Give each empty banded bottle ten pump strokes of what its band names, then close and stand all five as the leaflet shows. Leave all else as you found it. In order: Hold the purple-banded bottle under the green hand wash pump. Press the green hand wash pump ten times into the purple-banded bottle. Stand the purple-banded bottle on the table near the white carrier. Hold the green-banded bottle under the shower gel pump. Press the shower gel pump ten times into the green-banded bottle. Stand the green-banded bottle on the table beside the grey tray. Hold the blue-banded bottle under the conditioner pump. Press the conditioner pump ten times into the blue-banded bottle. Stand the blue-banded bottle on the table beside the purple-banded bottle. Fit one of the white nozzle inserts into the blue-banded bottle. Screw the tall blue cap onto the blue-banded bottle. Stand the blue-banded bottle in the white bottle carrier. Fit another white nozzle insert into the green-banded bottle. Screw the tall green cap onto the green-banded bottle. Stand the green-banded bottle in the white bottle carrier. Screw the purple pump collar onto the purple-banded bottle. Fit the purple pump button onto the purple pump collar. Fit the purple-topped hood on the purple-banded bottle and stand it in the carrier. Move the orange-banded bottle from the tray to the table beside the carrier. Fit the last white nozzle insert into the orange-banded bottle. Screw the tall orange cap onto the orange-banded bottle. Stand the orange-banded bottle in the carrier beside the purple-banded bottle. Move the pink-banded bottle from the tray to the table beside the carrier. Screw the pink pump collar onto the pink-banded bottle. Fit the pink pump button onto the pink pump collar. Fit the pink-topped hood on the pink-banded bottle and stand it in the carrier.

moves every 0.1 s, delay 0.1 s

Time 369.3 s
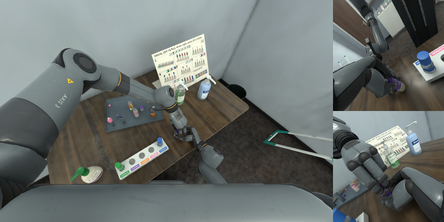C557 R517672322412541525527500596021t517525624i525563626m506561625r486543557e572615211 L515660323507600503436502577014t521469623i525436625m506439624r486457556e443555313 E500557

Rm500476487
Lt500456475
hold
hold
hold
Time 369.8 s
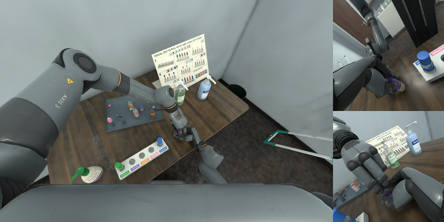C557 R517672322412541525527500596021t517525624i525563626m506561625r486543557e572615211 L515660323507600503436502577014t520469623i525436625m506439624r486457556e443555313 E500557

hold
Lt499456475
Lt498476491i499515495m500512495
Lt501500500i500501500m500501500
Lt501501500i500499500m500499500
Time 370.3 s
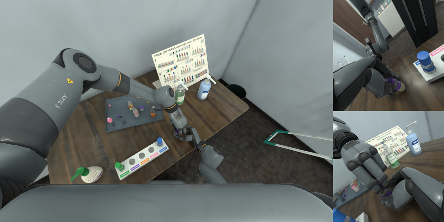C557 R517672322412541525527500596021t517525624i525563626m506561625r486543557e572615211 L515660323507600503436502577015t519469623i525436625m506439625r486457556e442555313 E500557

Lt499501500i500499500
Lt498501499i500499499m500498499
Lt499502499i500499499m500498499
Lt498508500i501494499m500491499r500502504
Lt498510500i501490499m500488499r500503506
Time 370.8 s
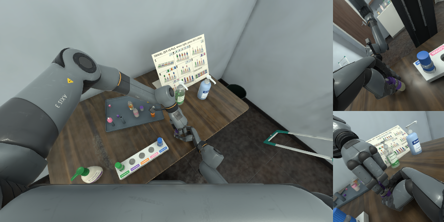C557 R517672322412541524527500596021t516525624i525563626m506561625r486543557e573615211 L515660323507600503437502577022t520472623i525432625m506436625r486457556e443554313 E500557

Lt498507501i501492500m500491500r500502508
Lt498503500i500498500m500497500
Rt503529491i499485495m500487495 L500496500t498494500i499507500m500507500r500500505
Rt501500500i500499500m500499500 L500488500i499511500m500510500
Rt500499500i500501500m500501500 L500479500500499499500t500495500i499510500m500504500
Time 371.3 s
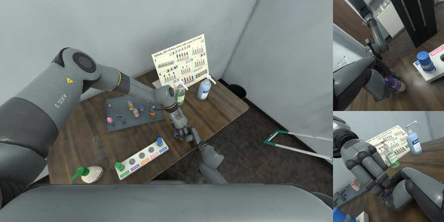C557 R517672321412541524526500596021t516525624i525563626m506562625r486543557e573615211 L515659323507600503437502578036t517479623i526426624m506427624r487460565e442554313 E500557

Rt500499500i500502500 L500471500500498500500t500497500i500504500m500504500
Rt500500499i500502499m500502499 L496473502500496500500t500497500i500502500
Rt500499499i500502499m500502499 L488485504499494500500t500497500
Rt500496499i501508499m500508499r500499504 L475496508499491499500t501496499i500503499r500500499
Rt500492500i501511500m500512500r500499505 L459501515499486499500t502483495i499510497m500508497r500500497
